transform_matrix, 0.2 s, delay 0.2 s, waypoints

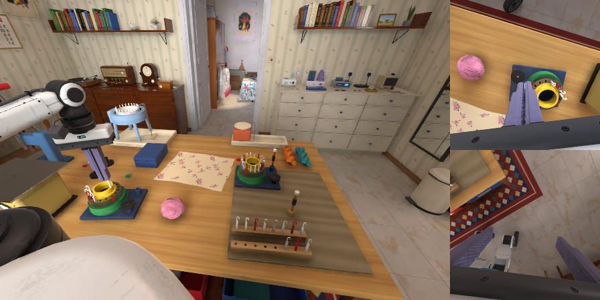R 432 -251 383, 0 0 -100, 0 -100 0, 128. L 166 652 203, 0 0 -100, -89 46 0, 3. Base. Head 46 32. Camera 133 64 573, 59 61 -52, 72 -70 0
right matrix: 1.000 0.000 0.000 0.432 0.000 -1.000 0.001 -0.251 0.000 -0.001 -1.000 0.383; gripper: 0.128
left matrix: -0.460 -0.888 0.003 0.166 -0.888 0.460 -0.005 0.652 0.003 -0.005 -1.000 0.203; gripper: 0.003
base: 0.000 0.000 0.000
head: 0.798 0.551

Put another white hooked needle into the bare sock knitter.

right matrix: 1.000 0.000 0.000 0.433 0.000 -1.000 0.001 -0.251 0.000 -0.001 -1.000 0.384
left matrix: -0.473 -0.881 -0.001 0.124 -0.881 0.473 0.004 0.702 -0.003 0.003 -1.000 0.154; gripper: 0.000
head: 0.796 0.553
